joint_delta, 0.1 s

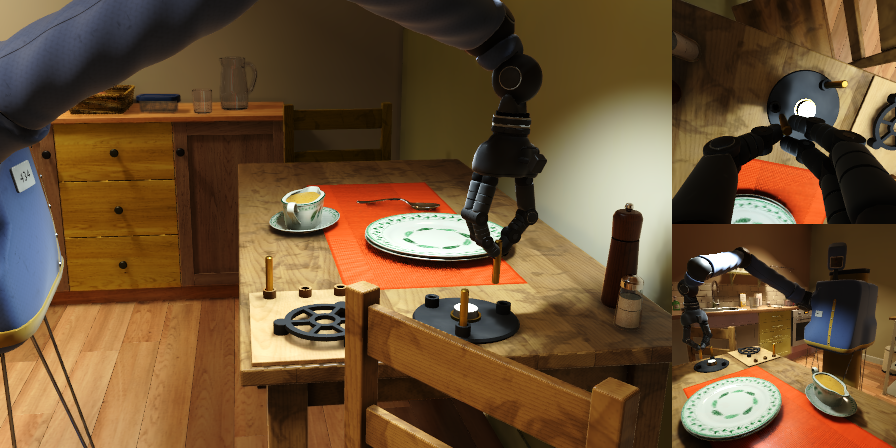R joints 123 17 -134 75 -73 39 -50, 904 -201 874, -8 -7 -99, -98 -17 10, 0, tips 0 -12 176, 15 14 178, -15 6 176. Torso joints 454. Base. Camera 430 -1298 1254, 18 94 -29, 98 -18 1

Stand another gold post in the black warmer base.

R485495493483506490493500t500505498i500493497m500500500 B500500500
